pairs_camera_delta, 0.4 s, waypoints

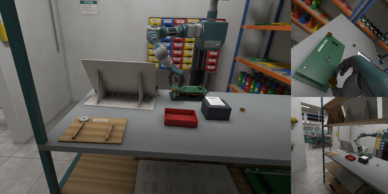R 190 -77 1086, -3 92 39, 99 7 -8, 34, tips 15 22 124, 24 71 125, 6 72 125, -10 40 66, -21 39 60. Base. Camera 455, 2 -92 -39

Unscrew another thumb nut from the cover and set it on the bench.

position x=-1 y=+19 z=+8 grip=-7 thumb thumb_x=+0 thumb_y=+4 thumb_z=+0 index index_x=-1 index_y=-5 index_z=+0 middle middle_x=+0 middle_y=-5 middle_z=+0 ring ring_x=+0 ring_y=+1 ring_z=-1 little little_x=+0 little_y=+0 little_z=+0 | base forward=+0 left=+0 turn_left=+0.0
